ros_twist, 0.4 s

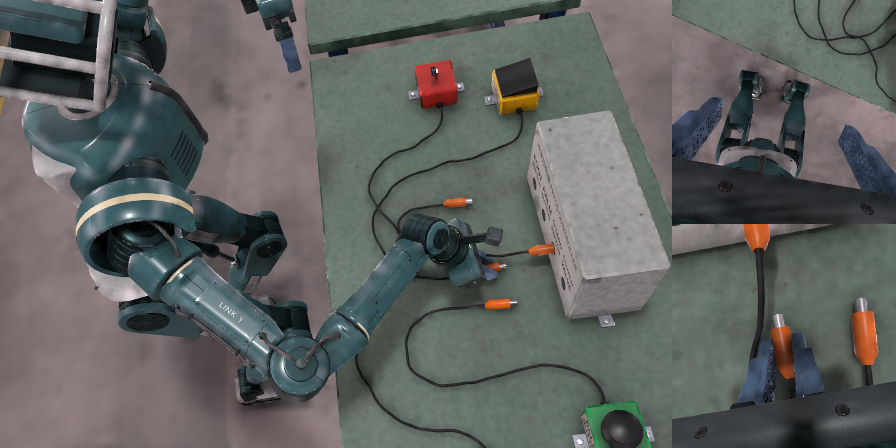R 585 -317 837, 53 -7 -85, -11 -99 2, 16. L 353 -4 1227, 0 0 -100, 0 -100 0, 110. Base. Camera 345 -785 1945, 0 51 -86, 95 -26 -16

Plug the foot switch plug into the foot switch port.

right_twist: {linear: {x: 0.036, y: 0.063, z: 0.125}, angular: {x: 0.00, y: 0.00, z: -0.03}}
right_gripper: {position: 0.000}
left_twist: {linear: {x: 0.000, y: 0.000, z: 0.000}, angular: {x: 0.00, y: 0.00, z: 0.00}}
left_gripper: {position: 0.110}
cmd_vel: {linear: {x: 0.000, y: 0.000}, angular: {z: 0.000}}
